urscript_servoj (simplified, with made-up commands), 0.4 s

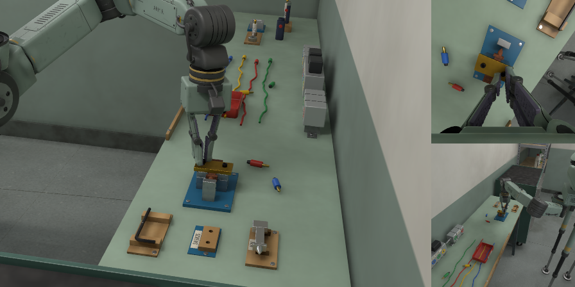R joints -64 113 80 115 -115 -89 -161, 646 13 76, 0 0 -100, -95 -31 0, 8. Torso joints 569. Base. Camera 691 -896 543, -2 90 -44, 100 5 6
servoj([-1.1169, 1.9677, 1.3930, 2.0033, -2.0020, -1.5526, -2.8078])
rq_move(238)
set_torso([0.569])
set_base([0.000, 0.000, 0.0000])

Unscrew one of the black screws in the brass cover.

servoj([-1.1169, 1.9653, 1.3931, 2.0050, -1.9996, -1.5527, -2.8006])
rq_move(225)
set_base([0.000, 0.000, 0.0001])
